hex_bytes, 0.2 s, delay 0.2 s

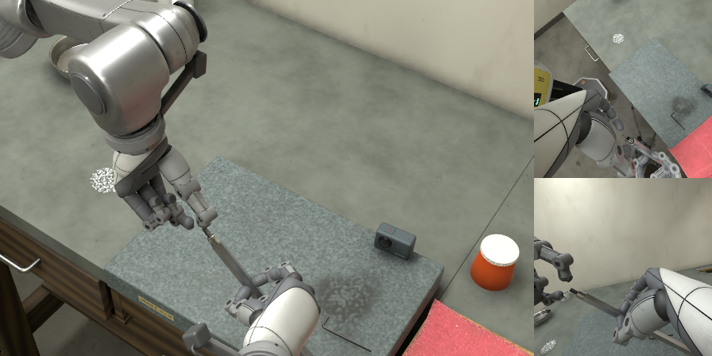R -6 806 579, -39 59 70, 77 -21 61, 0, tips 18 41 123, 19 62 124, 7 49 67, -11 46 60. L -68 733 615, 59 72 -37, 54 -69 -49, 14, tips 16 -30 122, 18 -72 123, 7 -47 80, -11 -43 71. Camera 1092, 1 73 69, 100 -2 0

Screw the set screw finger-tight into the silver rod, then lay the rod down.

800800800800800800FFF80080080080080080080080080080080080080380D8077F87F42E1DE5800800800800800800800800800800800800
